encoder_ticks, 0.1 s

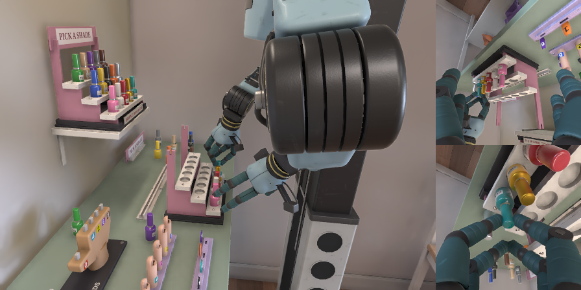R joints -25 41 -53 119 -20 -78 36, 179 -199 107, 27 -23 -94, 83 55 10, 9, tips 18 -13 130, 19 12 130, -19 5 128, -19 -6 128. L joints -2 56 -102 122 -54 -48 -15, 92 76 153, 42 -49 -77, 76 65 0, 112, tips 19 66 131, 19 -66 131, -19 -66 131, -19 66 131. Torso joints 933. Base. Camera 127 686 511, 5 -93 -37, -100 -8 6
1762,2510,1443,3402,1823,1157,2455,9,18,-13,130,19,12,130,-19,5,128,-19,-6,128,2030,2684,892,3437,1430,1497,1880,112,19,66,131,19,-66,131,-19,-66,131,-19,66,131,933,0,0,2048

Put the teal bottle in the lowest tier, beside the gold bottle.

1763,2510,1443,3399,1825,1159,2455,0,19,-13,130,19,12,131,-19,6,128,-19,-5,128,2030,2684,893,3437,1430,1497,1880,112,19,66,131,19,-66,131,-19,-66,131,-19,66,131,933,0,0,2048
